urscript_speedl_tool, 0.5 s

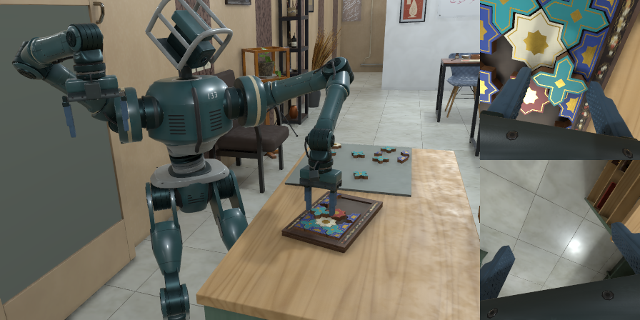R -347 231 954, 0 100 0, 95 0 31, 110. L 209 538 1097, 0 100 -1, -82 1 58, 63. Base. Camera 1384, -2 32 95, 100 5 0

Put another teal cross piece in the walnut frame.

speedl(in_tool([0.000, 0.000, 0.000, 0.00, 0.00, 0.00]), a=5) # right
rq_move(0) # right
speedl(in_tool([0.001, 0.000, 0.015, 0.00, 0.00, 0.02]), a=5) # left
rq_move(73) # left
set_base([0.000, 0.000, 0.000])
